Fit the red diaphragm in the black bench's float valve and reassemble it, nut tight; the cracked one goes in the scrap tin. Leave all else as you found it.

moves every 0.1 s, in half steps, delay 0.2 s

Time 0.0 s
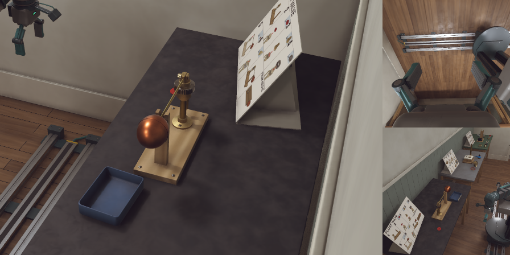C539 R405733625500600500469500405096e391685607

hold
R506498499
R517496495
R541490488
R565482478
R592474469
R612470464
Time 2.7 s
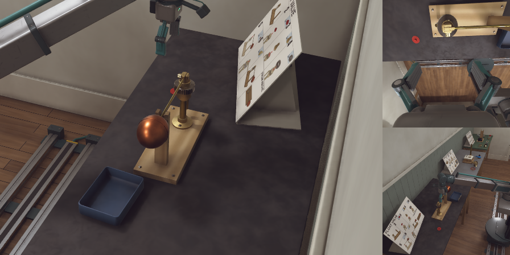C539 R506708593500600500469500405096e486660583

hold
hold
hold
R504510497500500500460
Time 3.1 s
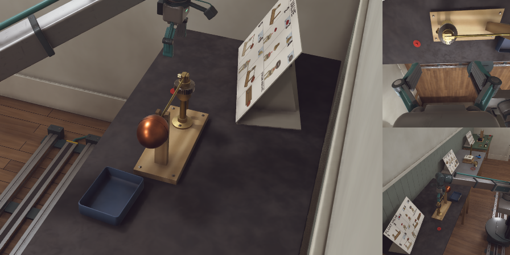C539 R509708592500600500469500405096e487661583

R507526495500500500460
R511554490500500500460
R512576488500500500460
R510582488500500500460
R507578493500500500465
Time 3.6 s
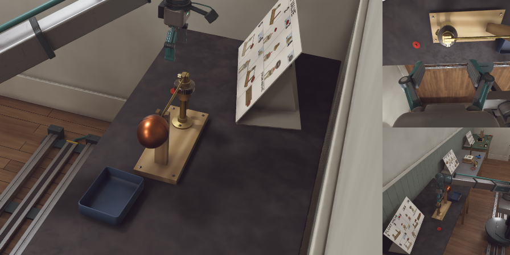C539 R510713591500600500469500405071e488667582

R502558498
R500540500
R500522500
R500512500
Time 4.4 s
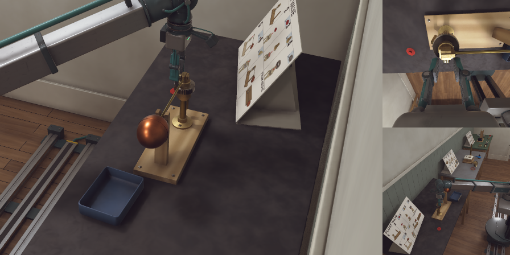C539 R511727590500600500469500405029e489678581

hold
hold
hold
hold
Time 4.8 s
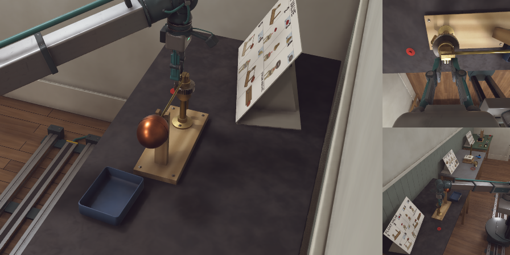C539 R511727590500600500469500405012e489678581

hold
hold
hold
hold
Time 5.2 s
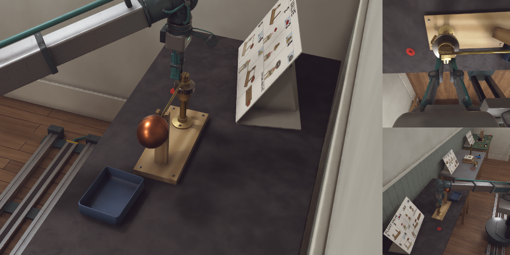C539 R511727590500600500469500405011e489678581

R488500504
R477500508
R461500512500498500500
R449504512500492500500
R434516502500480500500
R419534488500468500500
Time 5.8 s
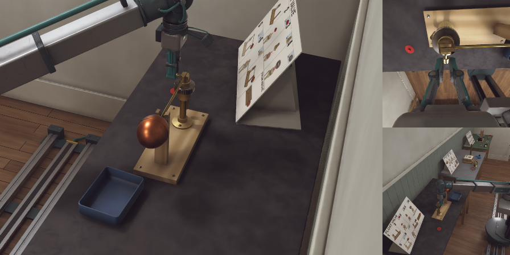C539 R506728592500600500470500404011e484678582

R413554471500458500500
R414570457500454500500
R421580446500450500500
R428588440500448500500
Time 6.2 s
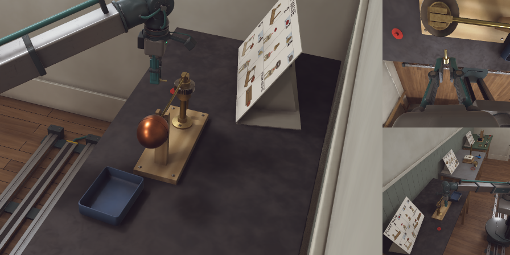C539 R493735588500600500490500400011e471685579

R436592437500448500500
R442596438500448500500
R448602439500448500500
R458602448500450500500
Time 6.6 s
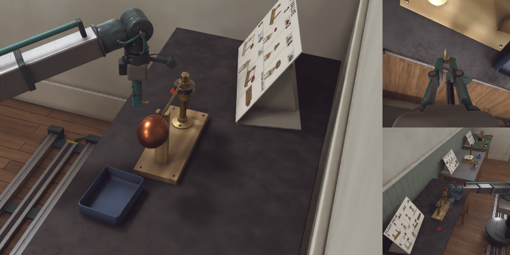C539 R482749578500600500519500402011e459698569

R468596462500460500500
R482580476500470500500
R492558487
R497540494
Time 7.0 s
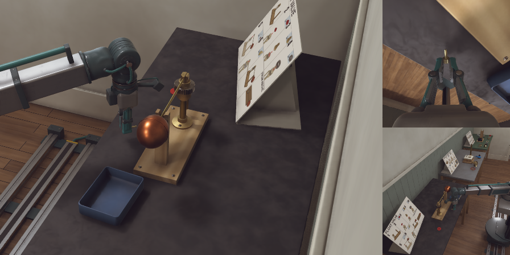C539 R476766571500600500543500410011e453712563

R500524498
R500514500500498500500
hold
hold
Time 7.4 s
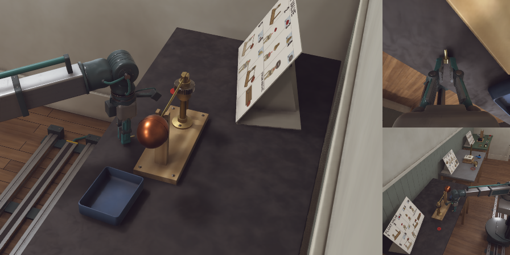C539 R476770571500600500545500411011e453716562

hold
R500502500498500500518
hold
hold
hold
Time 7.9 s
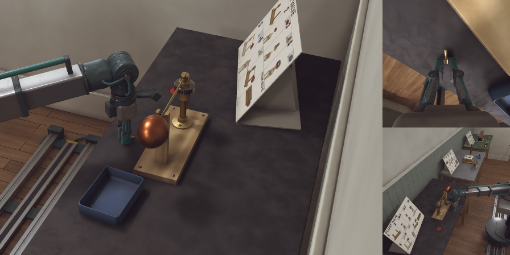C539 R476770571500600500545500411013e453716562

hold
hold
R500498500
R500488500
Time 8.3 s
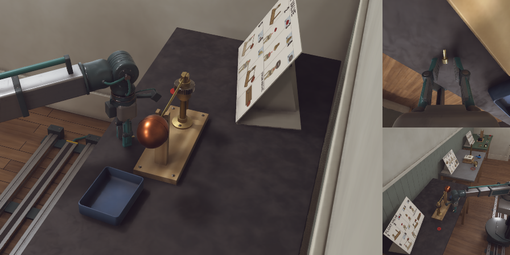C539 R476770571500600500545500411029e453717562

R500474500
R500450500500492500500
R502428500500484500500
R508402497500470500500
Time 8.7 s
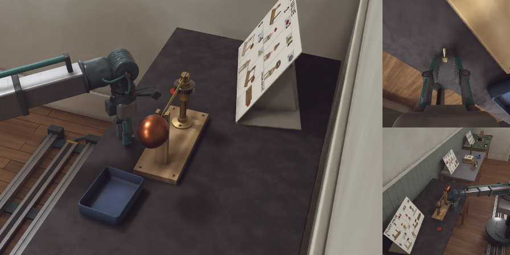C539 R476766571500600500547500412029e453714562

R515384494500460500500
R527374490500454500500
R537372488500452500500
R552376482500450500500
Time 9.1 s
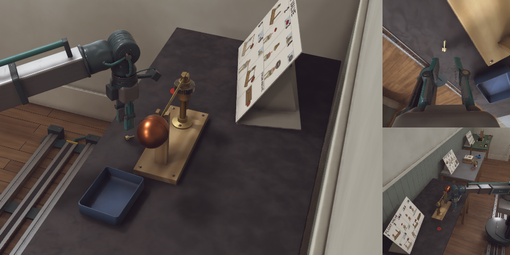C539 R478750570500600500562500422029e455699562

R567384477500450500500
R582396469500448502500
R596410465500450502500
R602434464500452500500
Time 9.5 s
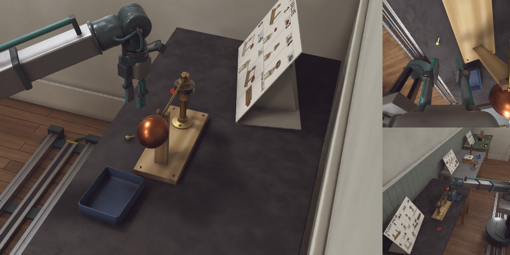C539 R487731567500600500581500442029e465682559

R600454464500456500500
R581480471500466500500
R557500479500476500500
R533522489
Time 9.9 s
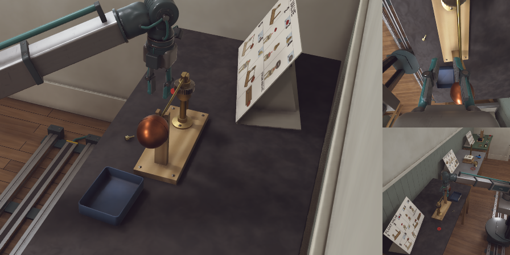C539 R504722561499600500594501465029e480673555

R514534496
R504536499
R500528500
R500520500
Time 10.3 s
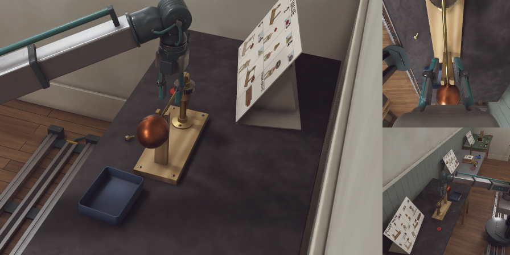C539 R507726560500600500595500469029e484677554

R500512500
R500508500
hold
R500502500500498500471
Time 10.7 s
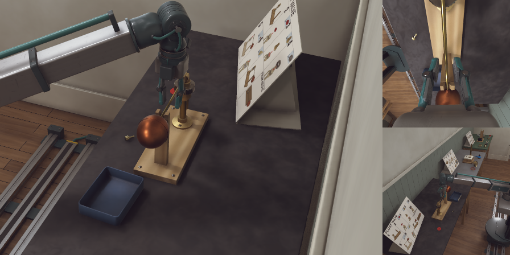C539 R507729560500600500595500469029e484679554

R500500500
hold
hold
hold
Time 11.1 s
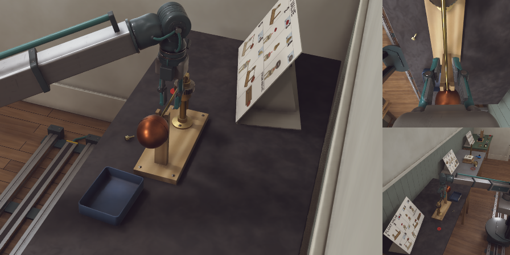C539 R507729560500600500595500469014e484679554

hold
hold
hold
hold
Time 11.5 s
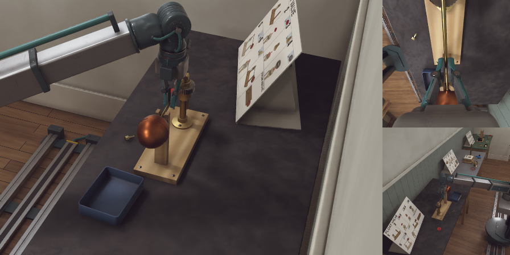C539 R507729560500600500595500470004e484679554

hold
R500486500
R500474500
R502458500
R506452497
R521462493496502501500
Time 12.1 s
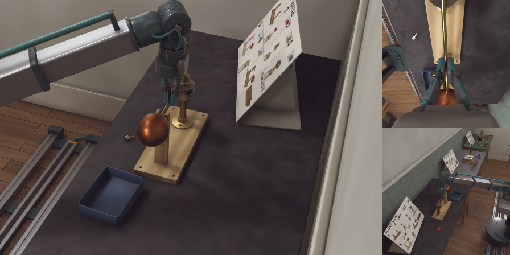C539 R507725560500600501595500470004e484677554

R539482488
R566518480494500501500
R585550473494500501500
R596580469492500503500
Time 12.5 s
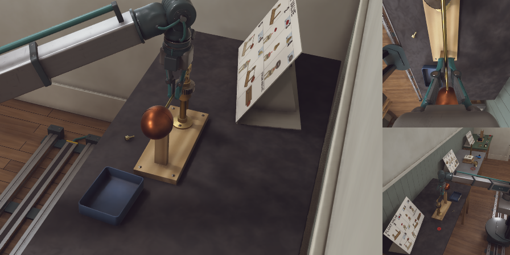C539 R514723558500600499595500469004e489673553

R594600469492500503500
R585616475492500501500
R574626478492500501500
R556632481492500501500
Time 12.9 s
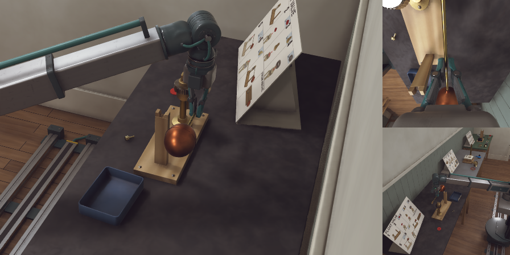C539 R527737554498600496595501469004e504686551

R542632485492500501500
R525616490492500501500
R513594494
R506564497
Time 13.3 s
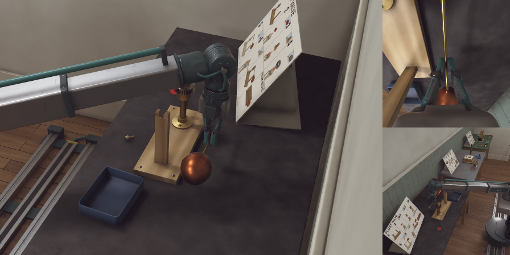C539 R535758551497600492595500469004e512705551

R500540500
R500522500
R500512500
hold
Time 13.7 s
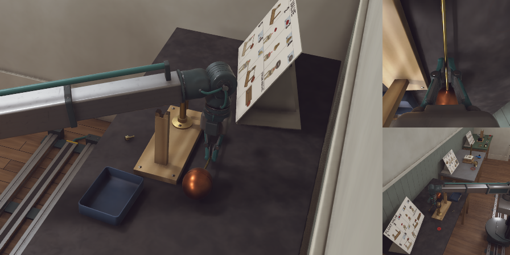C539 R536767551497599490595500469004e513713551

hold
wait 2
R500500500500500500523
hold
hold
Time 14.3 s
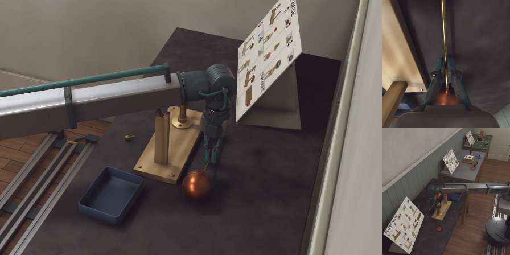C539 R536767551497599490595500469004e513713551

hold
hold
hold
R500494500
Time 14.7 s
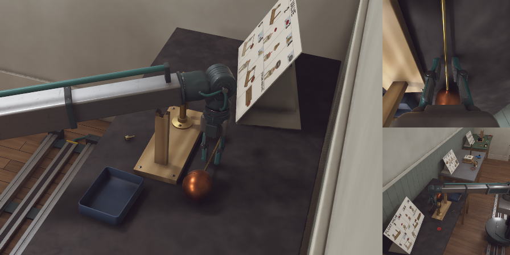C539 R536767551497599490595500469029e513713551

R500484500
R498464500500510500540
R498444500500528500540
R498424502502554500540
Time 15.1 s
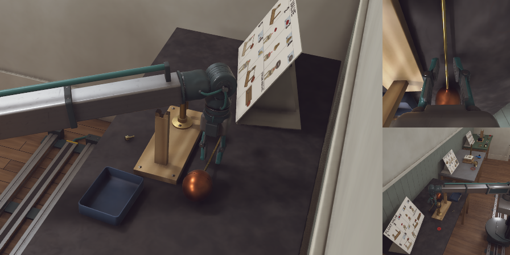C539 R536765551497599490595500468029e513711551

R497410505502580500538
R495400509504598497500
R492394513504608497500
R491396520504612497500
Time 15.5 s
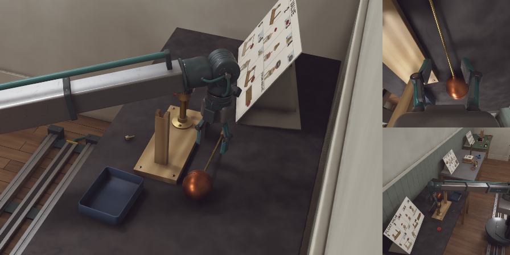C539 R535752551495600493577500436073e514699550

R488396526502614498500
R485400533502614498500
R480404540499614496500
R475410548499614496500
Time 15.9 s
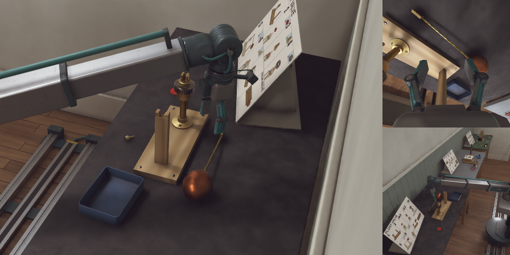C539 R533733556494600499517500402073e513684551

R470418557499614496500
R464428568499612496500
R459442577499612496500
R456460584500614498500
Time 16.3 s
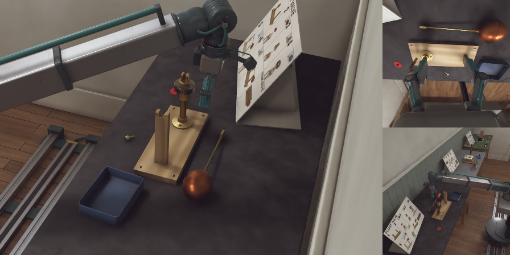C539 R529722564496600501463500407073e508672557

R453482590500614498500
R455506590498614498500
R457530586498614498500
R463554573496612499500
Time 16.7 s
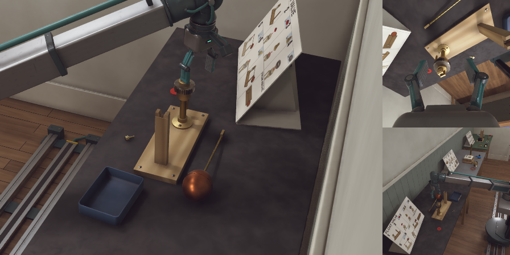C539 R522717577499600502416500446073e500668569

R472574555496612499500
R481580535498592498500
R489574518500560500500
R495558507500528500500
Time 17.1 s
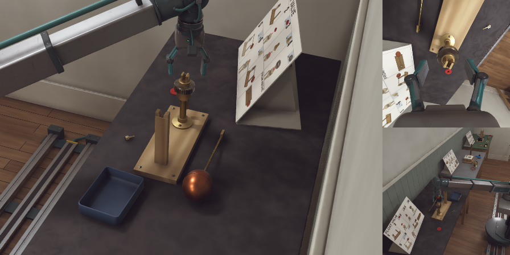C539 R517727587500600500400500504073e494677579

R498542502
R500526500
R500516500
R500510500500500500460
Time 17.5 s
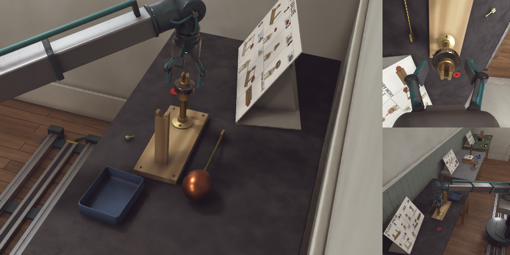C539 R516735588500600500401500516073e494684580

R500506500500500500460
R500502500500500500460
R500500500500500500460
R500500500500500500460
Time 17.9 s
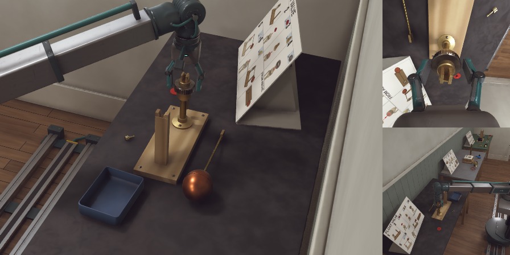C539 R516736588500600500401500516057e494685580

R500500500500500500490
R500500500500500500490
R500500500500500500490
hold
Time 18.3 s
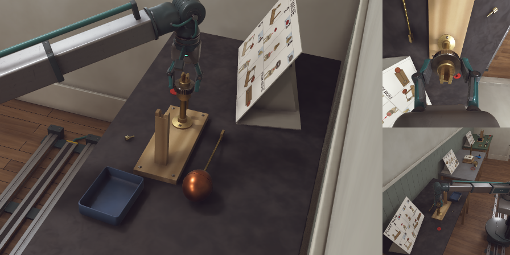C539 R516736588500600500401500516056e494685580

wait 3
R500500500500450500500
R500500500500402500500
R500500500500360500500
R500500500500346500500
R500500500500342500500
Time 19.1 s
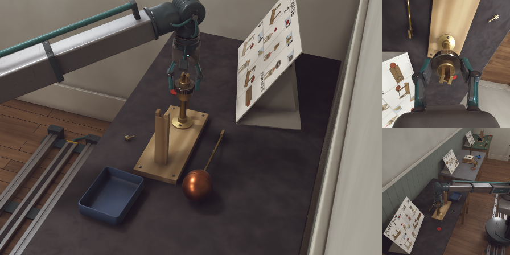C539 R516736588500600500403500476056e494685580

R500500500500340500500
R500500500500340500500
R500500500500338500500
R500500500500338500500
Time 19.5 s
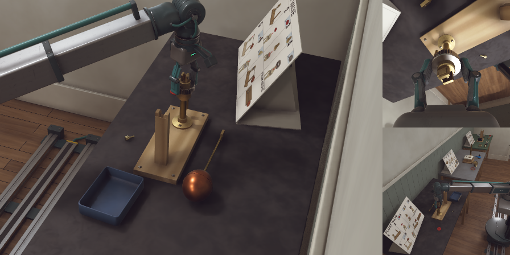C539 R516736588500600500447500415056e493685580

R500500500500338500500
R500500500500338500500
R500500500500340500500
R500500500500340500500
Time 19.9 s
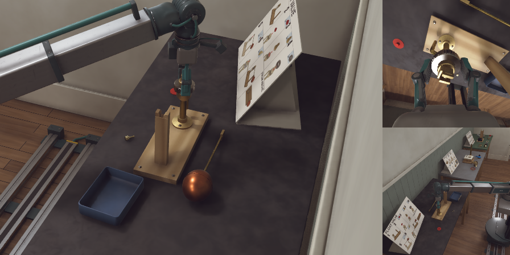C539 R516736588500600500543500410056e493685579

R500500500500340500500
R500500500500338500500
R500500500500338500500
R500500500500338500500
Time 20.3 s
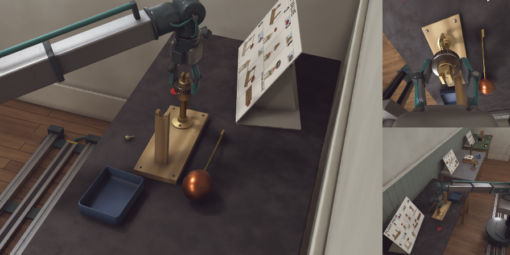C539 R516736588500600500594500465056e494685579

R500500500500338500500
R500500500500340500500
R500500500500340500500
R500500500500340500500
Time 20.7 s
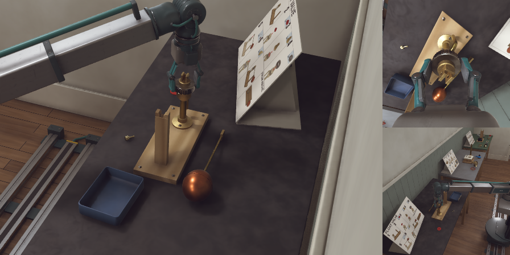C539 R516736588500600500586500551056e494685579

R500500500500344500500
R500500500500376500500
R500500500500414500512
R500500500500454500500
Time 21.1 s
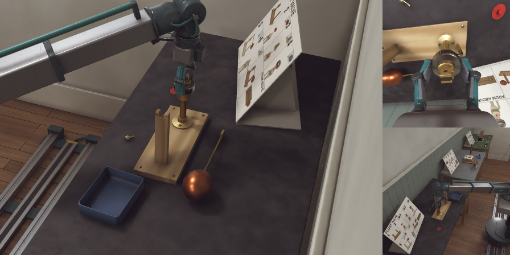C539 R516736588500600500508500600056e494685580

hold
hold
hold
hold
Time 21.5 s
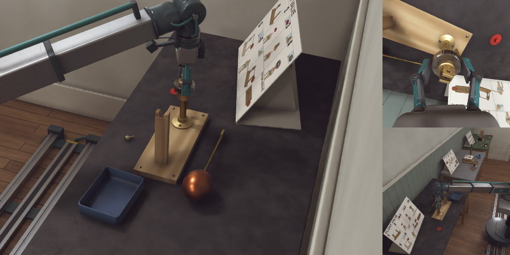C539 R516736588500600500488500599069e494685580

R500500500500508500500
R500500500500550500500
R500500500500596500500
R500500500500634500500
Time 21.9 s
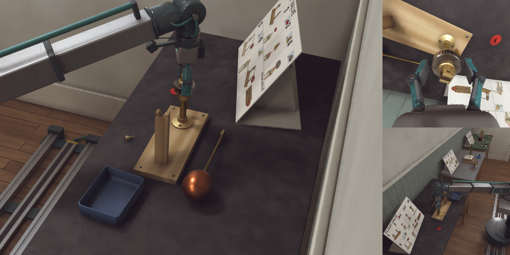C539 R516736588500600500494500600069e494685580

R500500500500652500500
R500500500500658500500
R500500500500660500500
R500500500500662500500
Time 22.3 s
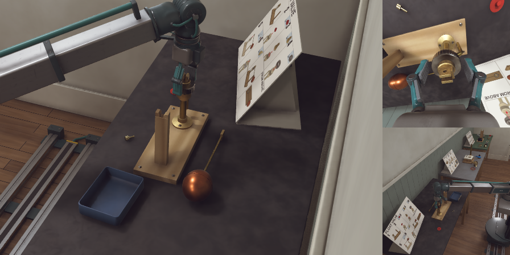C539 R516736588500600500574500568069e494685579

R500500500500662500500
R500500500500662500500
R500500500500660500500
R500500500500660500500
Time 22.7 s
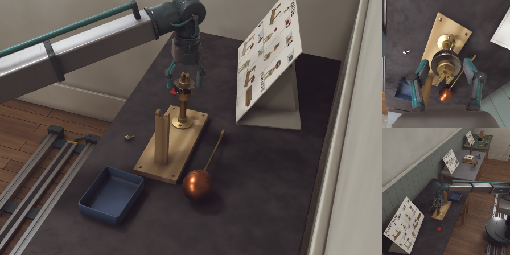C539 R516736588500600500600500496069e494685579

R500500500500660500500
R500500500500662500500
R500500500500662500500
R500500500500662500500
